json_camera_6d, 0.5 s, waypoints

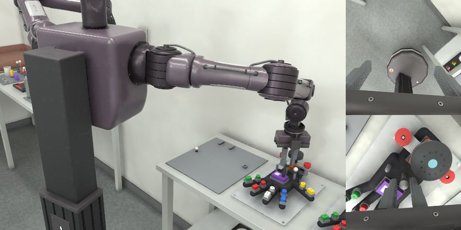R 421 172 1209, -1 91 42, 100 2 -1, 22. L -292 -198 1490, -1 91 41, 99 6 -11, 110. Base. Camera 747, 1 -91 -41
{"right": {"position": [0.421, 0.172, 1.209], "rotation": [0.017, -0.415, 0.910, 1.000, 0.017, -0.010], "gripper": 0.022}, "left": {"position": [-0.292, -0.198, 1.490], "rotation": [0.125, -0.402, 0.907, 0.992, 0.060, -0.111], "gripper": 0.110}, "base": [0.000, 0.000, 0.000]}

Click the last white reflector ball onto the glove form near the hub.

{"right": {"position": [0.390, 0.127, 1.215], "rotation": [0.008, -0.410, 0.912, 1.000, 0.010, -0.004], "gripper": 0.022}, "left": {"position": [-0.292, -0.198, 1.489], "rotation": [0.125, -0.401, 0.907, 0.992, 0.060, -0.111], "gripper": 0.110}, "base": [0.000, 0.000, 0.000]}
